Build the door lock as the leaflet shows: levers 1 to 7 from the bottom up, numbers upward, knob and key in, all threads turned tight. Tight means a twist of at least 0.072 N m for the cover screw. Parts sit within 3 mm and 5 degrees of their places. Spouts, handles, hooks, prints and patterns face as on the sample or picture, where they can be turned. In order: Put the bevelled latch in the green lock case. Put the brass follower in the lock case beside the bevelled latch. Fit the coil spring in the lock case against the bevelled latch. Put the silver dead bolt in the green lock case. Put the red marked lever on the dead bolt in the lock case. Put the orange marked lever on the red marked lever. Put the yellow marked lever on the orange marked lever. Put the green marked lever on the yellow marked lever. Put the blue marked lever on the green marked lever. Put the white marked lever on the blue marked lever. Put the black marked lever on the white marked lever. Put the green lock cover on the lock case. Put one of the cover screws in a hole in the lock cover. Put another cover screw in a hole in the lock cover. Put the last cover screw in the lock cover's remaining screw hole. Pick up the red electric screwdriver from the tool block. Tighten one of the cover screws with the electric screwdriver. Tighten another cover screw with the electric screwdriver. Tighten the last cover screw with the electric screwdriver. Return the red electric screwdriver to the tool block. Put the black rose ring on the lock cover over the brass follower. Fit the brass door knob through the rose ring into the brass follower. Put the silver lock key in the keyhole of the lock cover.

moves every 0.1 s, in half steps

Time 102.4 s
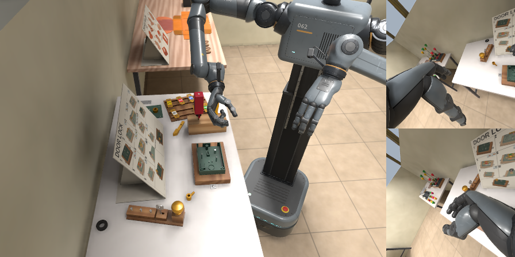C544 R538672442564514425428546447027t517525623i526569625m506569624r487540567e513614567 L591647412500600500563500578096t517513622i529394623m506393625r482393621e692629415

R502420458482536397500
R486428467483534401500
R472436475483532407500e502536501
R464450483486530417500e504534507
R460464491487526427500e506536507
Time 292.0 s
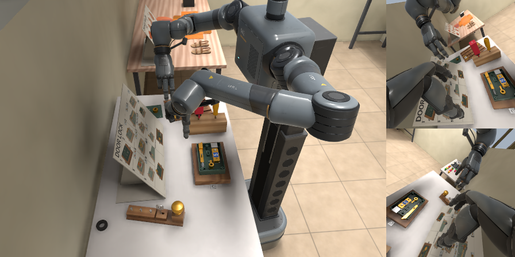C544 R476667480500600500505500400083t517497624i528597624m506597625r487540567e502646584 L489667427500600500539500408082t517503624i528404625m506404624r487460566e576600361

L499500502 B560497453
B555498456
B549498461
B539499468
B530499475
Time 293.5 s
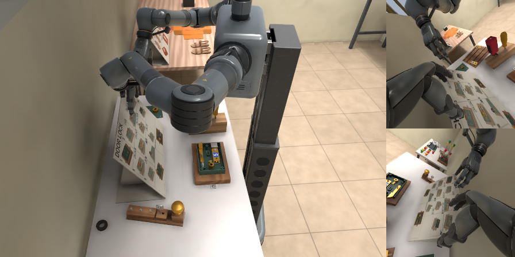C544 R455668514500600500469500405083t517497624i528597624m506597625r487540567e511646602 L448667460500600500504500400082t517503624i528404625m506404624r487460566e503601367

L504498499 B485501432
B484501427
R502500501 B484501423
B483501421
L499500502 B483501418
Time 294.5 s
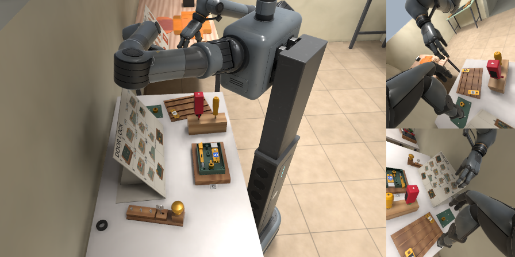C544 R505667558500600500422500438083t517497624i528597624m506597625r487540567e599646601 L469667517500600500448500415082t517503624i528404625m506404624r487460566e463601409

B485501431
B486501436
B488501442
L499500496 B489501449
B491501459
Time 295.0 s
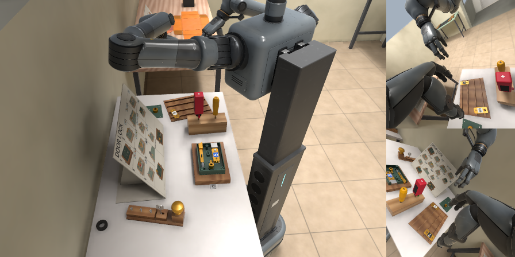C544 R529667566500600500410500456083t517497624i528597624m506597625r487540567e632646586 L485667534500600500430500428082t517503624i528404625m506404624r487460566e456601431

B492501468
R498500499 B495501477
R496500499 L496500499 B497500486
L496500499
hold
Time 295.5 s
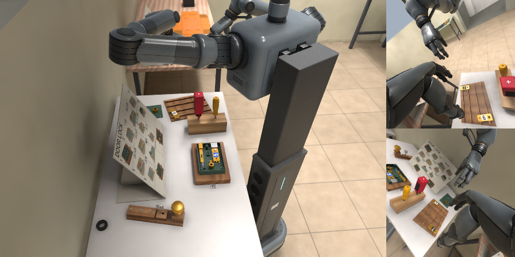C544 R536667568500600500407500462083t517497624i528597624m506597625r487540567e642646580 L490667538500600500426500433082t517503624i528404625m506404624r487460566e454600439

R498500499
hold
hold
hold
L496530499500524500500
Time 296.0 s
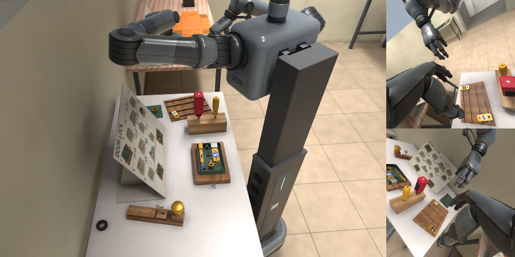C544 R536667567500600500407500462083t517497624i528597624m506597625r487540567e642646580 L489668538500600500424500435082t517503624i528404625m506404624r487460566e454600439

L491562498500550500500
L487590500499570498500
L483606499499582498500
L483618499500592500500
L483618499502594499500e498580594
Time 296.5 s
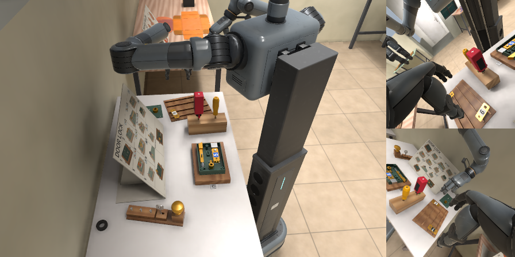C544 R536667568500600500407500462083t517497624i528597624m506597625r487540567e642646580 L485695537502600500400502503082t517503624i528404625m506404624r487460566e449619456

L484620496500596500500e510576599
L484618496501596502500e521574594
L485618498501596502500e530568589
L485616498501592502500e537560585
L487606498501578502500
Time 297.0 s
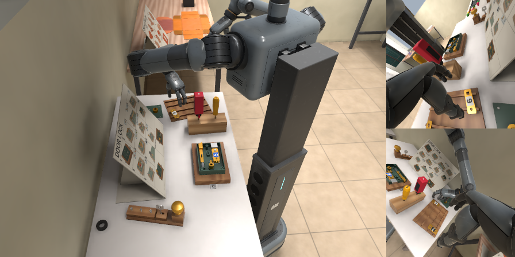C544 R536667568500600500407500462083t517497624i528597624m506597625r487540567e642646580 L481728536503600497439504579082t517503624i528404625m506404624r487460566e456639481

L489588499501558502500
L494566500501532502500
L496544499501512504500
L498522501
hold
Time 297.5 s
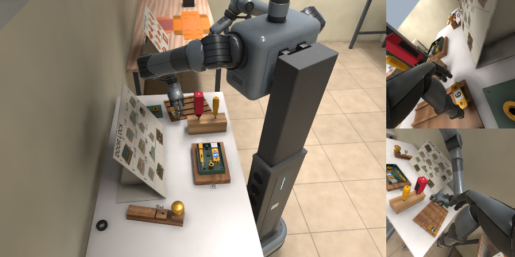C544 R536667567500600500407500462083t517497624i528597624m506597625r487540567e642646580 L480741536501600496457504590082t517503624i528404625m506404624r487460566e462647489

hold
hold
L498504501500502500500
L496512499502504499500
L496518499502504499500
L498520501
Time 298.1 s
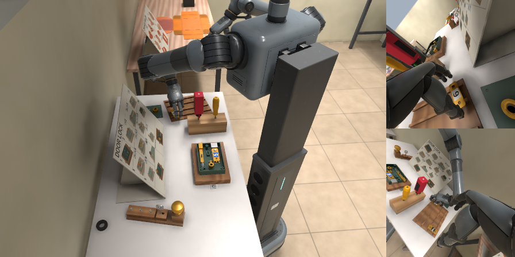C544 R536667568500600500407500462083t517497624i528597624m506597625r487540567e642646580 L479743536501600497459503591082t517503624i528404625m506404624r487460566e463648489

L500522500
L502520499
L500512500
hold
hold
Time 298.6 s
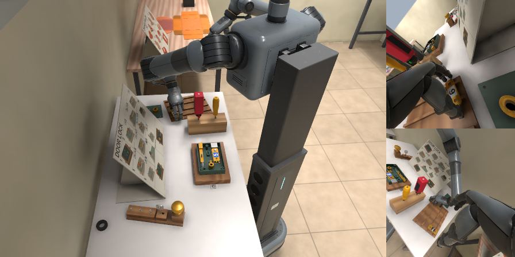C544 R536667567500600500407500462083t517497624i528597624m506597625r487540567e642646580 L479747536501600497460503591082t517503624i528404625m506404624r487460566e465650490

hold
Lt500496500i499506500m500505500
hold
Lt500496500m500505500
Lt500496500i499505500m500505500
Lt500496500i499506500m500505500
Lt500501500i500501500m500501500
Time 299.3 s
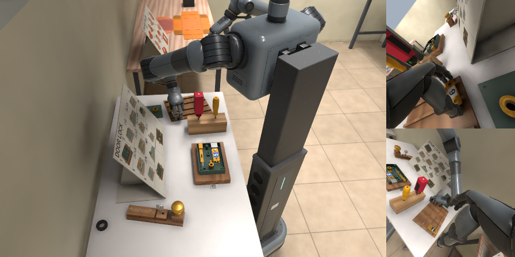C544 R536667568500600500407500462083t517497624i528597624m506597625r487540567e642646580 L479747536501600497460503591071t517498624i527411625m506410624r487460566e465650490

Lt500496500i500501500m500501500r500500499
Lr500500498
Lt500494500i500502500r500500497
Lm500502500r500500497
Li500503500
Lr500499498
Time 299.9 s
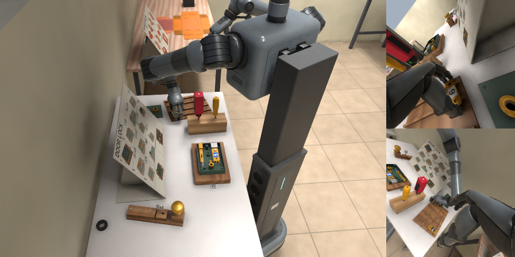C544 R536667568500600500407500462083t517497624i528597624m506597625r487540567e642646580 L479747536501600497459503591071t517498623i527411624m506410624r487460563e465650490

hold
L500496500
L500488500
L500476500
L500462500
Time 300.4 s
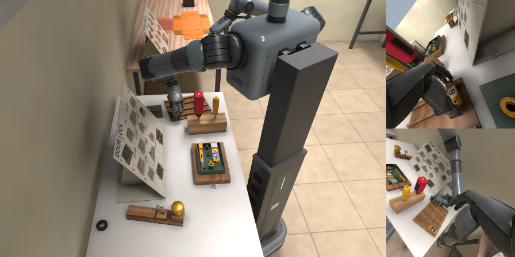C544 R536667568500600500407500462083t517497624i528597624m506597625r487540567e642646580 L479744536501600497459503591071t517498623i527411624m506411624r487459562e463649489

L500446506500482500500e478470490
L499432517500452500500e474464483
L498426530500426500500
L498430536500408500500
L499432540502398499500
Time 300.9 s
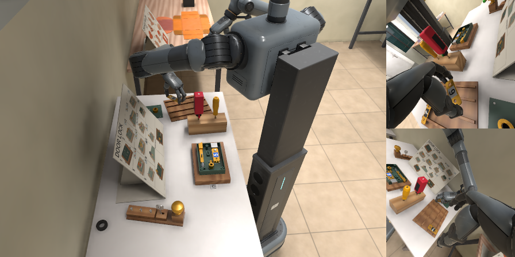C544 R536667568500600500407500462083t517497624i528597624m506597625r487540567e642646580 L479727542501600499420502560071t517498623i527411624m506411624r487459562e457641483

L499432540502396499500e472466441
L497434540502398499500e474458441
L497434540500396500500e478456438
L499438538500402500500
L499446534500414500500
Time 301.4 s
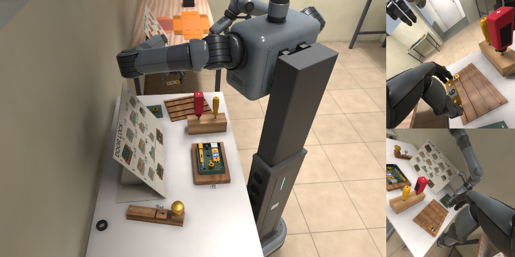C544 R536667567500600500407500462083t517497624i528597624m506597625r487540567e642646580 L479708554500600499408499461071t517498623i527411624m506411624r487459562e451630467

L500456527502430499500
L500468521502450499500t501495501
L501482512502470499500
L501494504
hold
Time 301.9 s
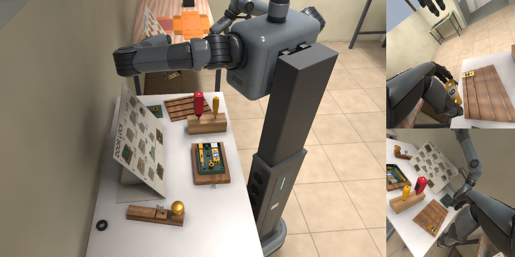C544 R536667568500600500407500462083t517497624i528597624m506597625r487540567e642646580 L479702558500600500425500433071t517498624i527411624m506411624r487459562e449625460

L500500500500500500500
hold
hold
B499500503
B494500512
B487500526
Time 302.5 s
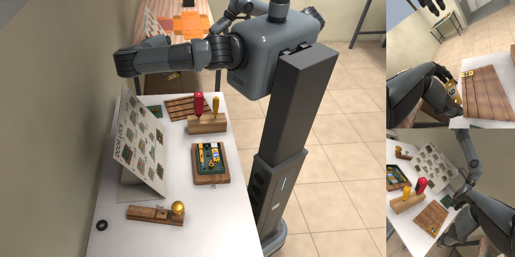C544 R535668566500600500408500460083t517497624i528597624m506597625r487540567e641646580 L478703555500600500427500432071t517498624i527411624m506411624r487459562e450625458

R500498494 L498498494 B481499540
L499496490 B476499552
R499496490 L499496490 B471498561
B468498566
B466498570
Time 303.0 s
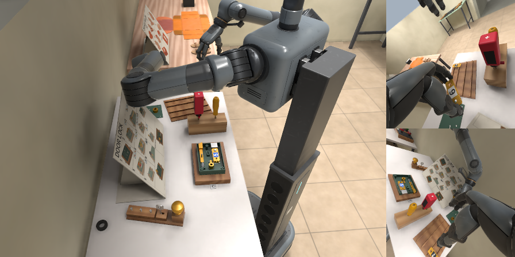C544 R524667540500600500419500441083t517497624i528597624m506597625r487540567e626646579 L471702517500600500444500417071t517498624i527411624m506411624r487459562e464625421

B465498572
B465497573
L502500499 B466498570
B468498564
B472498556
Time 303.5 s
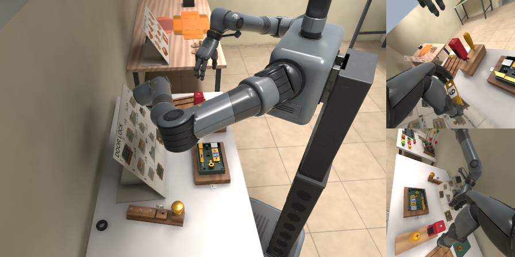C544 R520667508500600501438501422083t517497624i528597624m506597625r487540567e607646573 L475702472500600500468500405071t517498624i527411624m506411624r487459562e494625376

B477499548
L500500506 B482499535
R498502507 B488499523
B495499510
R497502505 L495502506
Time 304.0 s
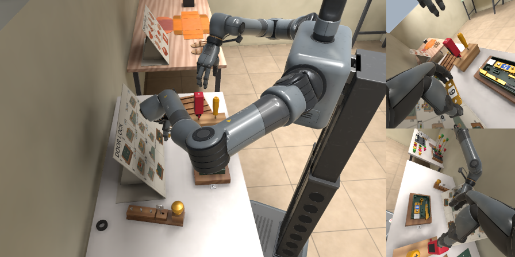C544 R521667497500600501446500416083t517497624i528597624m506597625r487540567e600646568 L480702456499600500477500403071t517498624i527411624m506411624r487459562e511625360

L495502506
hold
hold
hold
hold
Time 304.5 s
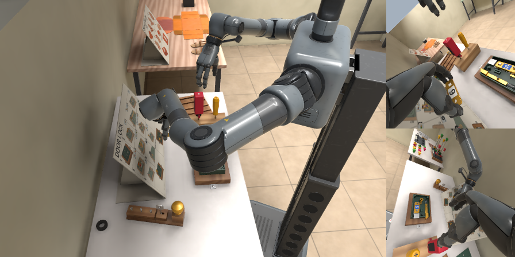C544 R520667497500600500446500416083t517497624i528597624m506597625r487540567e600646568 L479702457500600500477500403071t517498624i527411624m506411624r487459562e511625360

hold
hold
L525512501502496499500 B500500500
L556526498504490499500
L580538495506486498500
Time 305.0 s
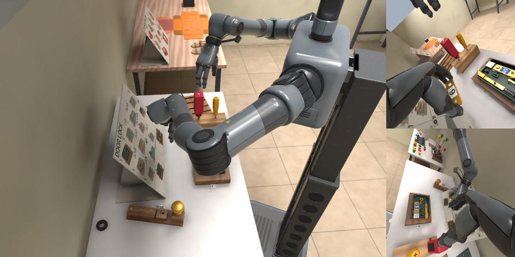C544 R520668498500600500446500416083t517497624i528597624m506597625r487540567e600646568 L485705457500600501481501402071t517498624i527411624m506411624r487459562e513625358

L594546495508484500500
L603550497508484500500
L608552498508482500500
L606552500510482499500
L604552499510484499500
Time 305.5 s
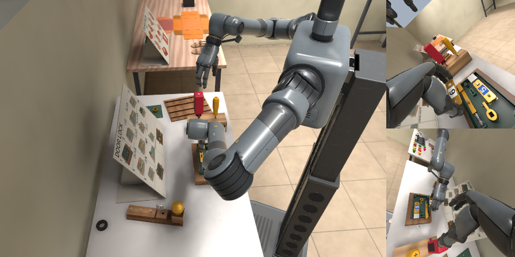C544 R520667498500600500446500416083t517497624i528597624m506597625r487540567e600646568 L516720457501599510498510401071t517498624i527411624m506411624r487459562e524636348

L589550497508486500500
L570550496506488500500
L539546499502492501500
L513540500
L500524500
